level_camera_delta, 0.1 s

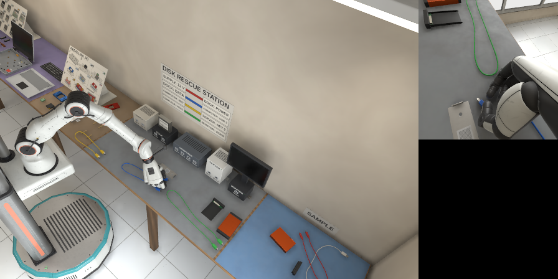R -105 1539 1060, 33 88 34, 18 29 -94, 0, tips 26 52 153, 26 84 157, 9 61 105, -14 57 93, -30 56 84. Base. Camera 1550, 8 73 68, 99 -11 0

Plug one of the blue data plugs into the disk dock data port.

R500502500500500500505t498496503i500500500m500500500r500500500l500500500
